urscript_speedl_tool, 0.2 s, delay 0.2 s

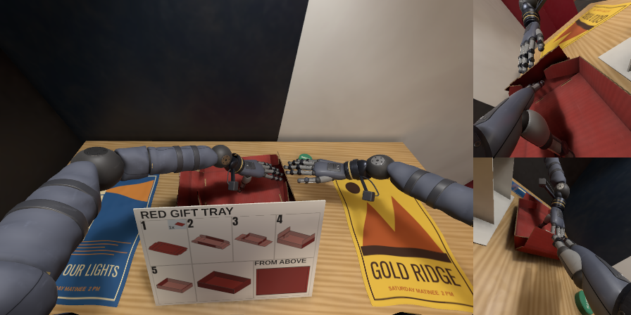R 267 586 381, -25 96 10, -89 -27 35, 30, tips 56 104 74, 28 143 98, 6 154 101, -18 145 97, -40 121 88. L 74 624 401, 10 99 2, -97 11 -20, 96, tips 22 19 120, 26 -143 98, 4 -154 101, -18 -145 97, -40 -123 86. Base. Head 0 49. Camera 1441, 0 75 66, 100 0 0

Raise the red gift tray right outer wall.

speedl(in_tool([-0.033, -0.079, 0.007, 0.00, 0.00, 0.00]), a=5) # right
rq_move(180) # right
set_thumb([0.000, 0.000, 0.000]) # right
set_index([-0.007, 0.003, -0.004]) # right
set_middle([0.000, 0.000, 0.000]) # right
set_ring([0.000, 0.000, 0.000]) # right
set_little([0.000, 0.000, 0.000]) # right
speedl(in_tool([0.000, 0.000, 0.000, 0.00, 0.00, 0.00]), a=5) # left
rq_move(0) # left
set_thumb([0.000, 0.000, 0.000]) # left
set_index([0.000, 0.000, 0.000]) # left
set_middle([0.000, 0.000, 0.000]) # left
set_ring([0.000, 0.000, 0.000]) # left
set_little([0.000, 0.000, 0.000]) # left
set_base([0.000, 0.000, 0.00])
set_head([0.00, 0.00])
